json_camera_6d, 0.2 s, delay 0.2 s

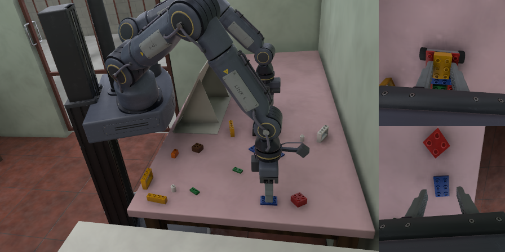R 225 182 893, 14 86 50, -19 52 -83, 53. L 310 -76 1278, 14 85 50, 96 0 -27, 30. Base. Camera 1417, -14 -85 -50
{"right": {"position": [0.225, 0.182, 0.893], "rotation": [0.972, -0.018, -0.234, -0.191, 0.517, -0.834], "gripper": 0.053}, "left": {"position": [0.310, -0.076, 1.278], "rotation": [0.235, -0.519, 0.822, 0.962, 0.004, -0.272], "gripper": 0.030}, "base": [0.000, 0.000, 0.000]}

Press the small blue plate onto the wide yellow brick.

{"right": {"position": [0.225, 0.182, 0.893], "rotation": [0.972, -0.018, -0.234, -0.191, 0.518, -0.834], "gripper": 0.054}, "left": {"position": [0.312, -0.068, 1.283], "rotation": [0.235, -0.520, 0.822, 0.962, 0.005, -0.272], "gripper": 0.000}, "base": [0.000, 0.000, 0.000]}
